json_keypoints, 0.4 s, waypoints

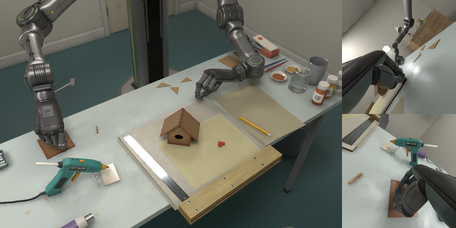R 552 -761 741, 2 0 -100, 95 -30 2, 10, tips 21 35 128, 21 73 130, 8 52 80, -12 49 71, -25 48 64. L 640 -221 761, 2 -71 -70, 42 64 -64, 0, tips 17 -57 145, 28 -63 150, 8 -64 151, -12 -49 74, -26 -47 67. Camera 1375 -867 1557, -61 42 -68, 57 82 0
{"right": {"points": [549.8, -760.3, 860.7, 537.5, -756.3, 740.5, 565.8, -765.2, 740.9], "thumb": [20.6, 35.2, 128.4], "index": [21.1, 72.9, 130.3], "middle": [7.9, 52.4, 79.8], "ring": [-11.9, 49.3, 71.0], "little": [-25.4, 48.3, 64.4]}, "left": {"points": [637.6, -135.7, 845.8, 644.3, -214.4, 754.9, 635.8, -227.3, 767.6], "thumb": [17.2, -57.3, 144.5], "index": [28.3, -63.3, 149.8], "middle": [8.2, -63.9, 150.9], "ring": [-12.1, -48.7, 74.1], "little": [-25.7, -47.4, 67.2]}}

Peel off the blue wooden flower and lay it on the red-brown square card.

{"right": {"points": [548.9, -758.9, 860.3, 537.2, -756.3, 739.9, 566.5, -765.5, 740.8], "thumb": [20.6, 34.2, 128.5], "index": [21.2, 73.9, 130.3], "middle": [7.9, 52.7, 79.4], "ring": [-12.0, 49.6, 70.6], "little": [-24.9, 48.4, 64.7]}, "left": {"points": [636.4, -135.7, 841.4, 643.7, -214.3, 750.4, 635.3, -227.5, 763.4], "thumb": [19.3, -54.2, 145.9], "index": [27.4, -58.0, 148.2], "middle": [7.6, -56.0, 148.0], "ring": [-12.2, -48.7, 74.1], "little": [-24.5, -47.0, 66.7]}}
